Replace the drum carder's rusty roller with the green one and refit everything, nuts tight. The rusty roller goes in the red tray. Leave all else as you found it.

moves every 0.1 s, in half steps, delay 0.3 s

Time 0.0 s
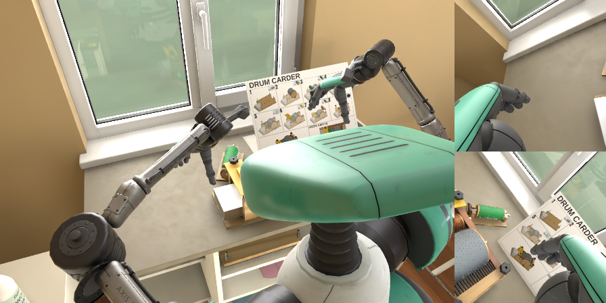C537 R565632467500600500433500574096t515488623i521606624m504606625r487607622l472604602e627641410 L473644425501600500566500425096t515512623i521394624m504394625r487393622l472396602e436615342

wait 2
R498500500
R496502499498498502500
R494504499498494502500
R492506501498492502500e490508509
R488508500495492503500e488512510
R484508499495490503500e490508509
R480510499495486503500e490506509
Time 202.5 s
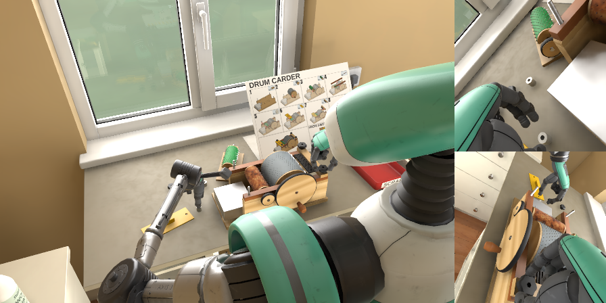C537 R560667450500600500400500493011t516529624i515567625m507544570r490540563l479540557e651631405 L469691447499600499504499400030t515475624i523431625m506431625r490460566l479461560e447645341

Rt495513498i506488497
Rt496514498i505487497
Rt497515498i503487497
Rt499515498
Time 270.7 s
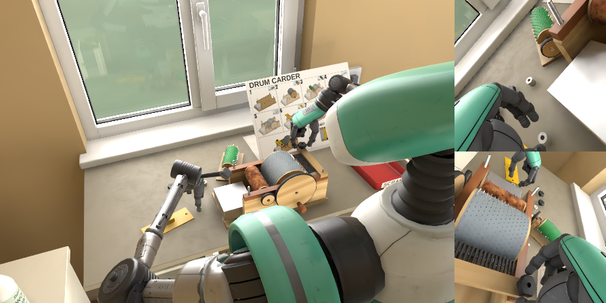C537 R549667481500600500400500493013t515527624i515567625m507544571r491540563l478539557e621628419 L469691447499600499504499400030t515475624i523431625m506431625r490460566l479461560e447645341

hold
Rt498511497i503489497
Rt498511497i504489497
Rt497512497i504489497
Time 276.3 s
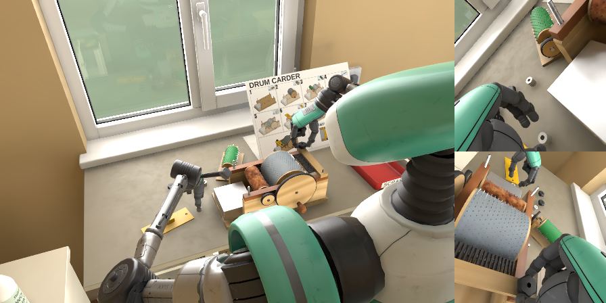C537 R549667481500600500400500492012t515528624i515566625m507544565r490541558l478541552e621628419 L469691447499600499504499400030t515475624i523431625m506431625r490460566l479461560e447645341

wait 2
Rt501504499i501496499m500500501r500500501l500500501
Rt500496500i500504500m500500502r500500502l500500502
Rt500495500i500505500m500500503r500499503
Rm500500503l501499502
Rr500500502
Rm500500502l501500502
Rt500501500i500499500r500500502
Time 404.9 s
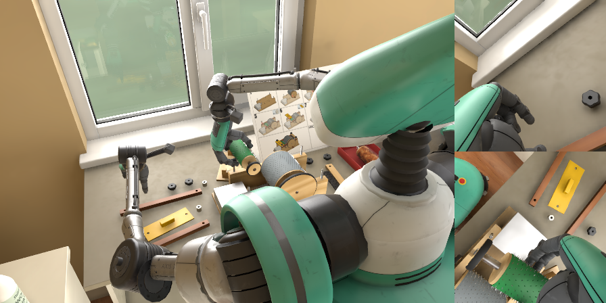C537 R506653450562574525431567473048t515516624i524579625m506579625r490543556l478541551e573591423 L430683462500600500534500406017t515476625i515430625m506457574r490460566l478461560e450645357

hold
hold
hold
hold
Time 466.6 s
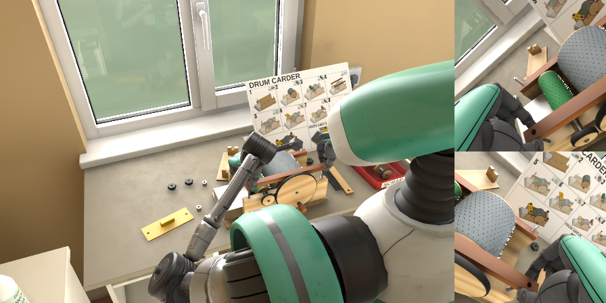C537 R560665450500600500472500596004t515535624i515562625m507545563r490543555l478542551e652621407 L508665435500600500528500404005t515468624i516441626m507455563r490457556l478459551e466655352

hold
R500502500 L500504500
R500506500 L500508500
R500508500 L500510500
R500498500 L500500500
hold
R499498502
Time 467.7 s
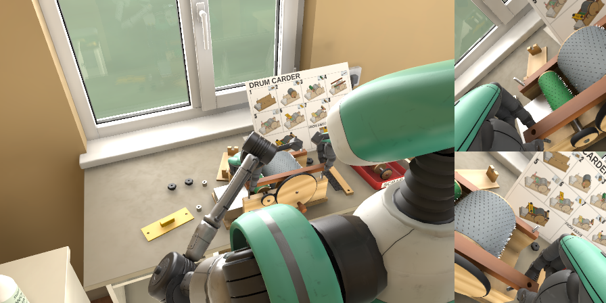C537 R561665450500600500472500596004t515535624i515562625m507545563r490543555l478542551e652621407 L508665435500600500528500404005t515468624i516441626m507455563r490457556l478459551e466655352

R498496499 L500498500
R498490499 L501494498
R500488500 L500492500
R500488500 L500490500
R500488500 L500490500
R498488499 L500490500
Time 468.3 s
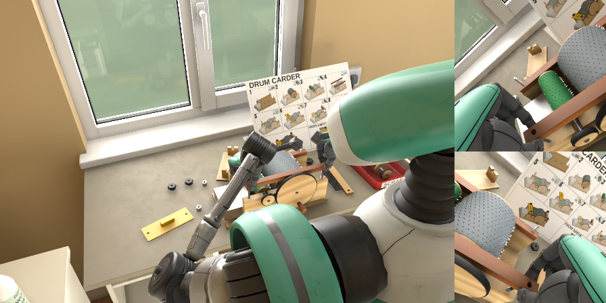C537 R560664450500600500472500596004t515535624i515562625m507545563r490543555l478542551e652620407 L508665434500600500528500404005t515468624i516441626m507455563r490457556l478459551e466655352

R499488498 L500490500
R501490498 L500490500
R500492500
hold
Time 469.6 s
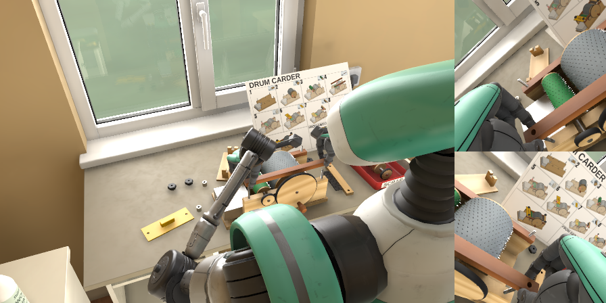C537 R560661450500600500472500596004t516534624i515562625m507545563r490543555l478542551e651620408 L507663434500600500528500404005t515468624i516441626m507455563r490457556l478459551e465655352

R499510498 L500508500
R501512498 L501510498
R500510500 L501510498
R500510500 L500510500
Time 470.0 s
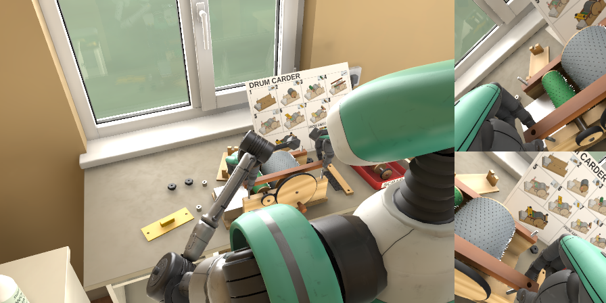C537 R559662450500600500472500596004t516534624i515562625m507545563r490543555l478542551e651621408 L506665434500600500528500404005t515468624i516441626m507455563r490457556l478459551e465655351

R500510500 L500512500
R500510500 L500510500
R500510500 L500510500
R500510500 L500510500
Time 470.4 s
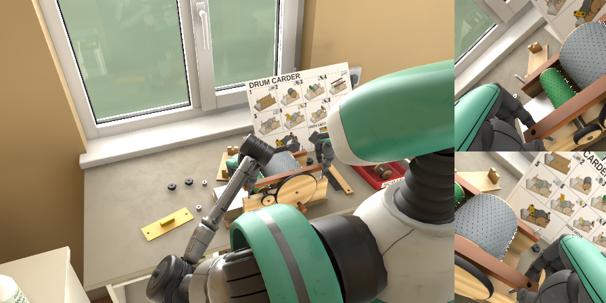C537 R559665450500600500472500596004t516534624i515561625m507545563r490543555l478542551e651622408 L506667434500600500528500404005t515468624i516441626m507455563r490457556l478459551e465656350

R500510500 L501510498
R500510500 L501510498
R500510500 L500510500
R501510498 L500512500
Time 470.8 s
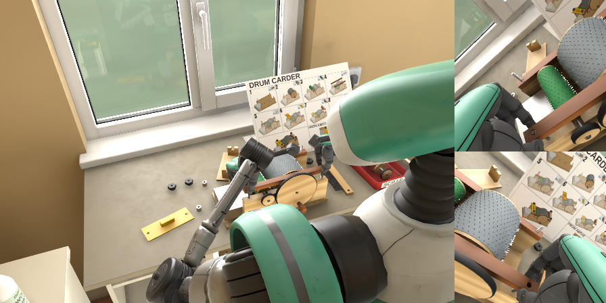C537 R559667450500600500472500596004t516534624i515561625m507545563r490543555l478542551e651622408 L506670434500600500528500404005t515468624i516441626m507455563r490457556l478459551e465657349

R501510498 L500510500
R500510500 L500510500
R500510500 L500510500
R500510500 L501510498
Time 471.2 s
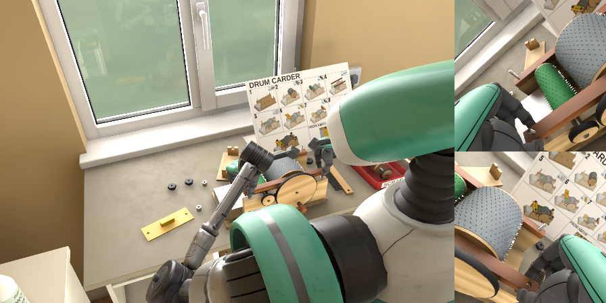C537 R559670450500600500472500596004t516534624i515561625m507545563r490543555l478542551e651623407 L506672434500600500528500404005t515468624i516441626m507455563r490457556l478459551e465657348

R500510500 L501510498
R500510500 L500510500
R501510498 L500510500
R501510498 L500510500
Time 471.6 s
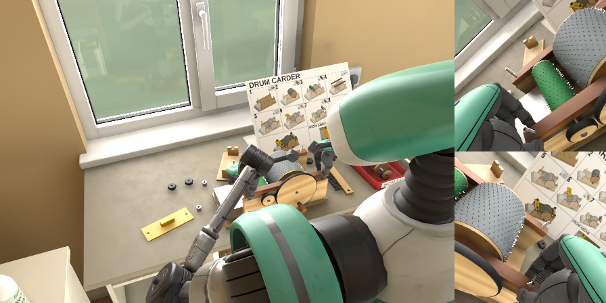C537 R559672450500600500472500596004t516534624i515561625m507545563r490543555l478542551e651624407 L506675434500600500528500404005t515468624i516441626m507455563r490457556l478459551e465658347

R500510500 L500510500
R500506500 L500506500
hold
R500500500 L500500500
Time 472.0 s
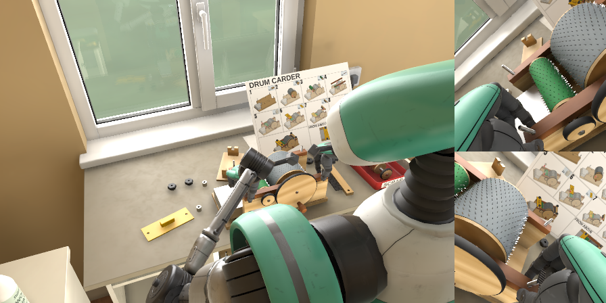C537 R559674450500600500472500596004t516534624i515561625m507545563r490543555l478542551e651625407 L506677434500600500528500404005t515468624i516441626m507455563r490457556l478459551e465659346

hold
Rt502519493
hold
hold
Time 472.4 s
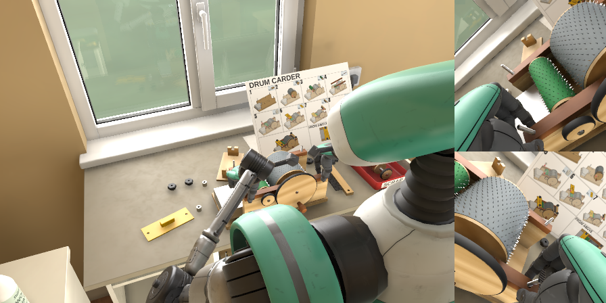C537 R559675450500600500472500596004t516534624i515561625m507545563r490543555l478542551e651625407 L506677434500600500528500404005t515468624i516441626m507455563r490457556l478459551e465659346

hold
Rt501510497i501490497 L500498500t501491498i502511497
R498498501t501500500i500499500 Lt500499500i500501500
Rt500499500i500501500 L502498501t500501500i500499500
Rt500499500i500502500 Lt500501500i500498500
Rt500499500i500502500 Lt500502499i500498499
Rt500498500i500502500 Lt500502500i499498500
Rt500493500i500506500m500499504r500500503l500499503 Lt500506500i499492500m500501504r500502503l500501502
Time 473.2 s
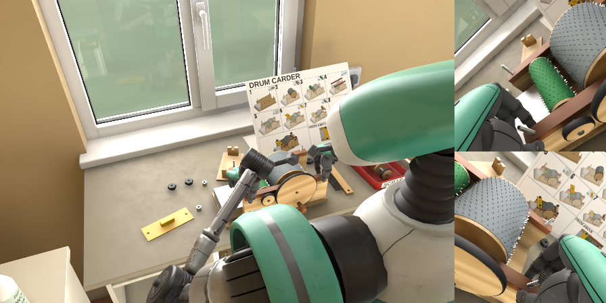C537 R559674450500600500472500596007t516532625i515563625m507545563r490543555l478542551e651625407 L506676434500600500528500404008t515470624i516439626m507455563r490457556l478459551e465659346

Ri500505500m499499506r500499504 Lr500501503l501502505
Ri500503500m499500506r500498507l501498506 Lt500503500m500501508r500502506l500501504
Rm500500506r500499504l500499503 L498496499m500500505
Rm500499505l500500503 L500484500m500499504l500500502
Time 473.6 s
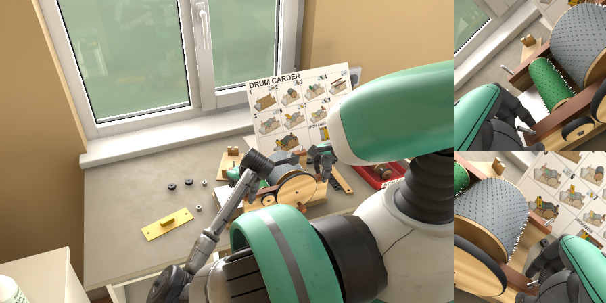C537 R559674450500600500472500596015t515526625i515569625m507544566r490542558l478541553e651625407 L506676434500600500528500404016t515475624i515432626m507456566r490458558l478460553e465659346

Rm500499504r500500502l500500502 L500470500m499500502r500500502
Rm500500502 L500460500m499500502r500500502
Rm500500502r500500502 L501458498m500500502r500500502l500500502
Rr500500502l501500501 L500464500m500500502r500500502
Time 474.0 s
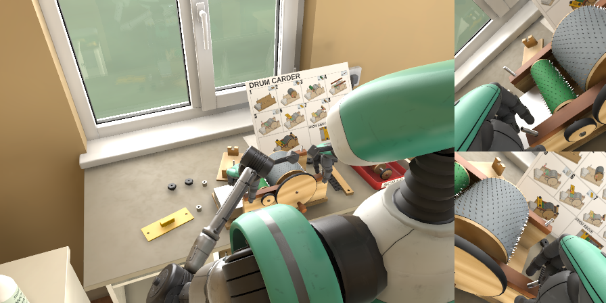C537 R559674450500600500472500596016t515525624i515569625m506543573r490541563l478540557e651625407 L506673434500600500528500404018t515476624i515430626m507456571r490459563l478460557e465658348

L500474500
L500484500l501500501
Rr500499501l500499501 Lm500500501
hold
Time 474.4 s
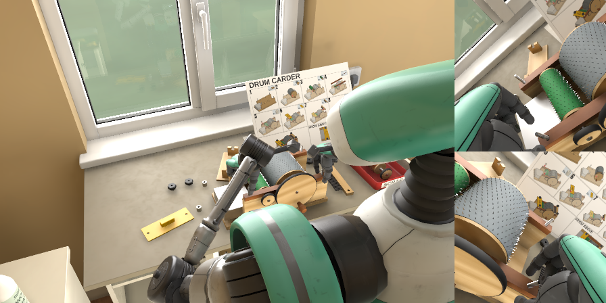C537 R559674450500600500472500596016t515525624i515569625m506543574r490541565l479540559e651625407 L506666434500600500528500404018t515476624i515430626m506456573r490459565l478460559e465656351

Lr500501501
hold
Lt500504501i500494501m500500505
Lt500516503i502482502m499496523
Lt500528501i505473500m498474543
Lt501530498i505473497m499445543
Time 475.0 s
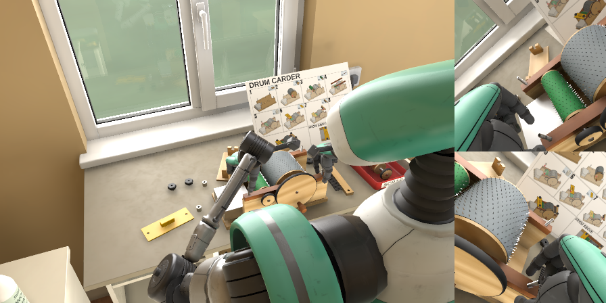C537 R559674450500600500472500596016t515525624i515569625m506543574r490540566l478539560e651625407 L506665434500600500528500404022t515478625i515426627m506457578r490460566l479460559e466656351

Lt501520496i507482496m501446525
Lm502464506
Lt500504499m501485500
Li501499500
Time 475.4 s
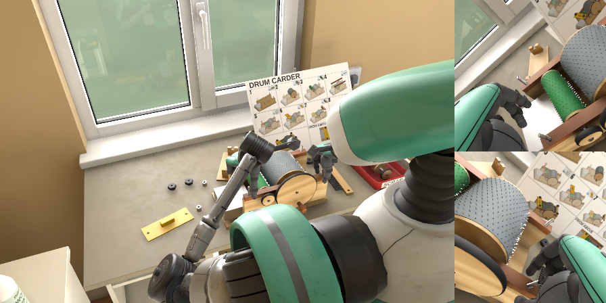C537 R559674450500600500472500596016t515525624i515569625m506543574r490540566l478539560e651625407 L506665434500600500528500404091t515508624i521397625m505409626r490460566l479460559e466656351

hold
hold
R500490500 L486500505500502500500t500497501i500508501m500503499
R500478500 L469500508500504500500t500491501i500514501m500509499
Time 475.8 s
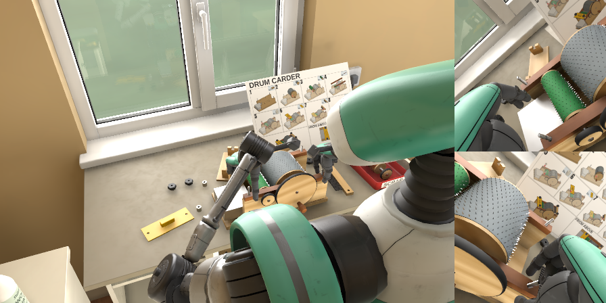C537 R559674450500600500472500596016t515525624i515569625m506543574r490540566l478539560e651625407 L506665434500600500528500404096t515513623i524393624m506394626r490460566l479460559e466656351

R500468500 L453500514500506500500t500489501i500515501m500511500
R498462499 L439500518500508500500t500489500i500513500m500513500
R498460499 L425498523501508498500t500488500i500513500m500513500
R500462500 L416500527501510498500t500487500i500512500m500512500
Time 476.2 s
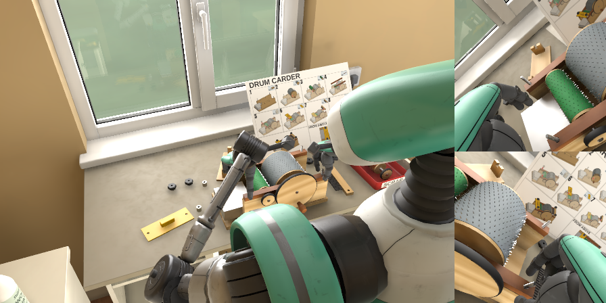C537 R559670450500600500472500596016t515525624i515569625m506543574r490540566l478539560e651624407 L500665436500600500525500403084t515504624i524407625m506402625r490460566l479460559e463655350

R502468501 L416504525500510500500t500486500i500512500m500512500
R508476502 L423508522500508500500t500488500i500511500m500512500
R517482505 L436518520502508501500t500490500i500505500m500512500
R527486507 L445528518502508501500t500491500i500504500m500505500
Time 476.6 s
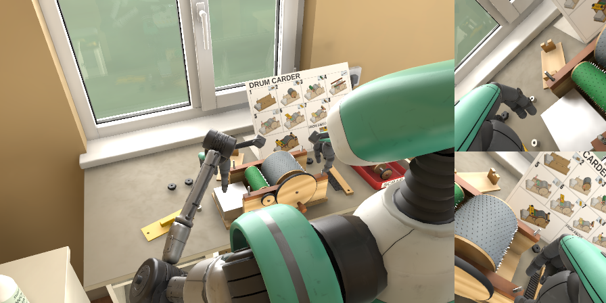C537 R559663450500600500472500596016t515525624i515569625m506543574r490540566l478539560e651622408 L483665442500600499518499402053t515489624i524423625m506418625r490460566l479460559e457651346

R537490510 L455540513500508500500t500497500m501505500
R544494512 L462548510500508500500t500497500
R546498513 L471556509502506501500i499502500m500502500r500500499
R546498513 L479562507502506501500t500491498i499505499m500504499r500499498l500500499
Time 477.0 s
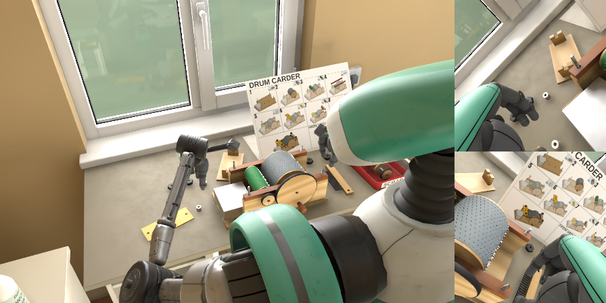C537 R564660452500600500472500596016t515525624i515569625m506543574r490540566l478539560e655619405 L471672446500600499512499401033t515478624i524430625m506428625r490460566l479460559e454650344

R540498511 L487562503500508500500t500498500i500501500m500501500r500499500l500501500
R532500511 L493554502500506500500t500501500i500498500m500499500r500500501
R525500509 L498542501502504501500
R517500505 L500528500502504501500
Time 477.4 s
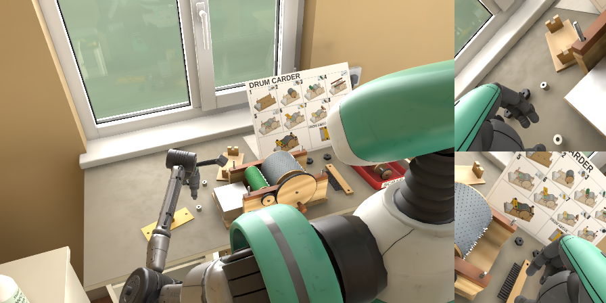C537 R575659455500600500472500596016t515525624i515569625m506543574r490540566l478539560e662617400 L465686448500600499506499400025t515473624i523433625m507432625r490459566l479461559e455652341

R510498501 L498514499
hold
R500500500
hold
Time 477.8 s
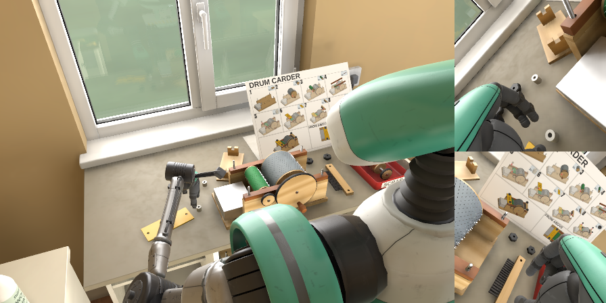C537 R578659456500600500472500596016t515525624i515569625m506543574r490540566l478539560e664616398 L465691448500600500504500400030t515476624i523431625m506430625r490460566l479461559e456654340

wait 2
L511506499
L519516497
L517524498
L508526500
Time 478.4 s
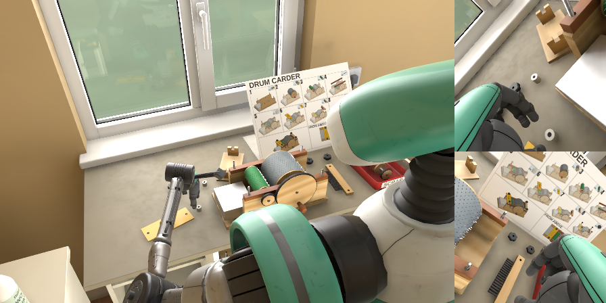C537 R578659456500600500472500596016t515525624i515569625m506543574r490540566l478539560e664616398 L467693448500600500504500400030t515476624i523431625m506430625r490460566l479461559e456654340

L502524501
L500520500
L501512498
L501504498
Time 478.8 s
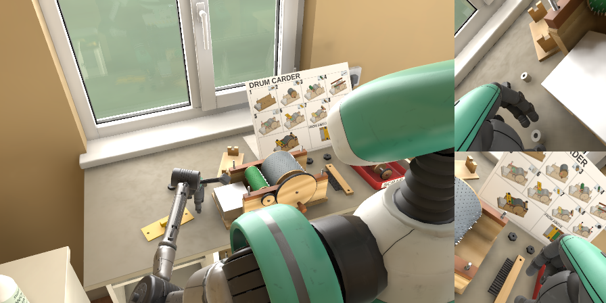C537 R578659456500600500472500596016t515525624i515569625m506543574r490540566l478539560e664616398 L468697448500600500504500400030t515476624i523431625m506430625r490460566l479461559e457656340

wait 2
Lt500496500i500504500m500505500
L501498498
Lt500496500i500504500m500505500
L501500498t500497500i500504500m500505500
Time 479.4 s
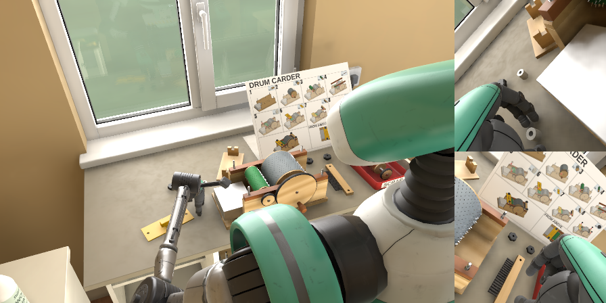C537 R578659456500600500472500596016t515525624i515569625m506543574r490540566l478539560e664616398 L468699447500600500504500400030t515476624i523431625m506430625r490460566l479461559e458656339

Lt500497500i500504500m500505500
Lt500497500i500505500m500505500
Lt500497500i500505500m500505500
Lt500497500i500505500m500505500
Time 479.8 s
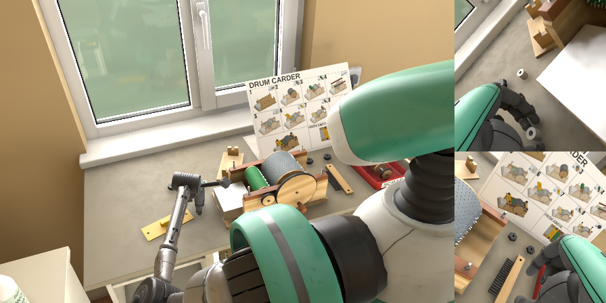C537 R578659456500600500472500596016t515525624i515569625m506543574r490540566l478539560e664616398 L468699447500600500504500400019t515471624i523436625m506438625r490460566l479461559e458656339

Lt500496500i500505500m500505500
Lt499501500i500505500m500500499
Li500505500m500499499
Lt500495499i500501499m500503499r500500499
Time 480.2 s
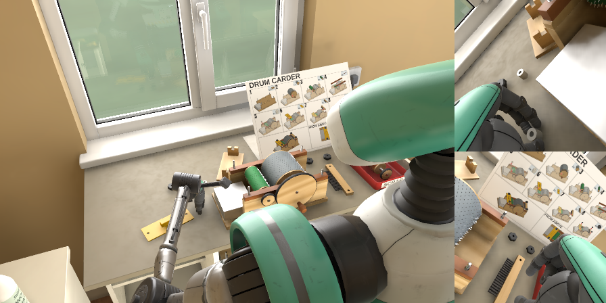C537 R578659456500600500472500596016t515525624i515569625m506543574r490540566l478539560e664616398 L468699447500600500504500400011t516468624i523442625m506443626r490460566l479461559e458656339

Lt501488497i499502498m500506498r500500497l501499498
Lt501492498i500500499m500504499
Lt501493498i499502499r500500497l501500497
L500496500t501492498i499503499m499505498r500500497l500500498
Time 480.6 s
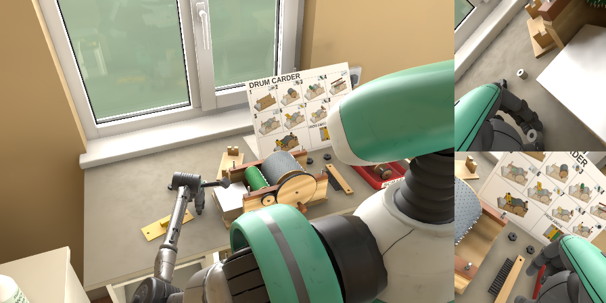C537 R578659456500600500472500596016t515525624i515569625m506543574r490540566l478539560e664616398 L468699447500600500504500400009t515469624i524445625m507443625r490460566l479461559e458656339

L500482500r500500497l500500498
L500464500r500500497l500500498e488486505
L500444500t500492498r500500497l500499498
L502428501
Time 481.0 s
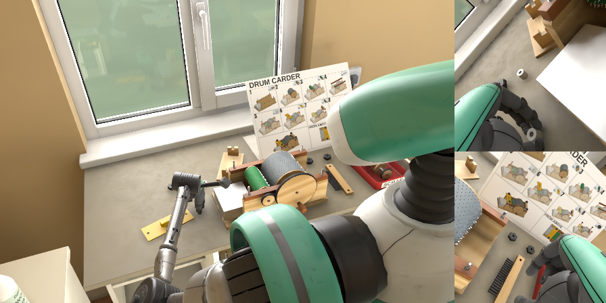C537 R578659456500600500472500596016t515525624i515569625m506543574r490540566l478539560e664616398 L468698447500600500504500400008t516467624i523444625m506443625r490460562l479461556e457656339

L507412504500498500500m500505498r500499498l500499498
L511402507
L518402511
L527410516498500499500t500491497m500506497r499499499l500499499
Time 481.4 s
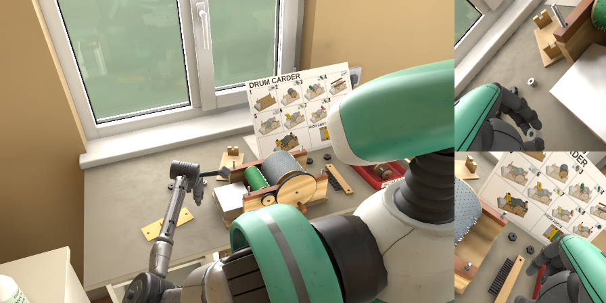C537 R578659456500600500472500596016t515525624i515569625m506543574r490540566l478539560e664616398 L469685447500600500504500400008t516467624i523444625m506444625r490460559l479460554e455652341

L532426519498498499500t499492498m500506498
L538444521r500499499l500499499
L548464528r500499499
L557476534
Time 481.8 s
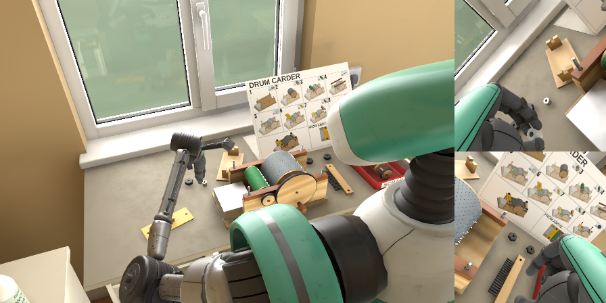C537 R578659456500600500472500596016t515525624i515569625m506543574r490540566l478539560e664616398 L473665450500600500505500400008t516467624i523444625m507444625r490459557l478459552e455647350

L568488539500498500500
L572498540
L565504536
L548508528
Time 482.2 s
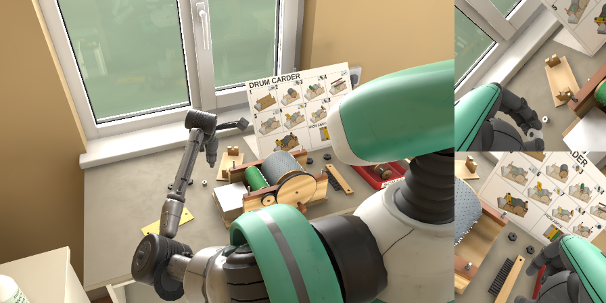C537 R578659456500600500472500596016t515525624i515569625m506543574r490540566l478539560e664616398 L484657456500600499506499400008t516468624i523444625m507444626r490458556l478458551e462644361

L529514516
L511516507
L502512501
hold
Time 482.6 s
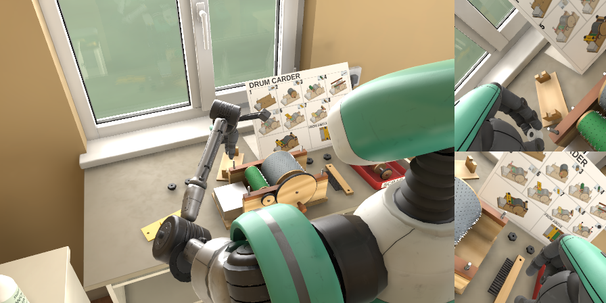C537 R578659456500600500472500596016t515525624i515569625m506543574r490540566l478539560e664616398 L497659464500600499507499400008t516468624i523444625m507444626r490458556l478458551e469643367

hold
hold
L499502502501500502500i500502499m499506496r500499499
L501504504500500506500
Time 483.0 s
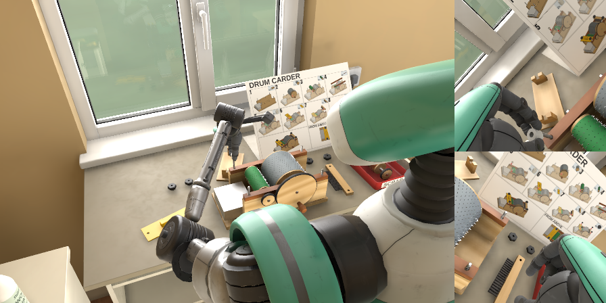C537 R578659456500600500472500596016t515525624i515569625m506543574r490540566l478539560e664616398 L498661464500600499507499400008t516468624i523444625m507444626r490458556l478458551e469644367

L503506505499502510500
L502506507501502513500
L500506506501502511500
L501508504500502508500t500490498
L501506502t500490497
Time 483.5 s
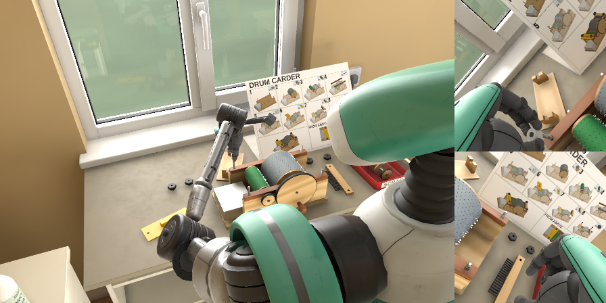C537 R578659456500600500472500596016t515525624i515569625m506543574r490540566l478539560e664616398 L498662465495600500506500400008t516467624i524445625m506444625r490457556l478458551e470644368

L500504500m500506498
L500502500i499503499m500507497
Lt499491497
hold
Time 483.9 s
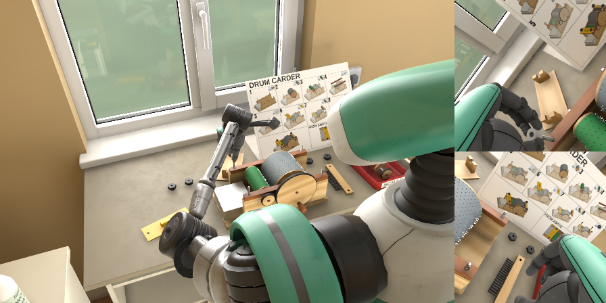C537 R578659456500600500472500596016t515525624i515569625m506543574r490540566l478539560e664616398 L498664466489599500505500400007t516467624i524444625m506444625r490457556l478458551e471643368

Lt499490497
hold
hold
hold
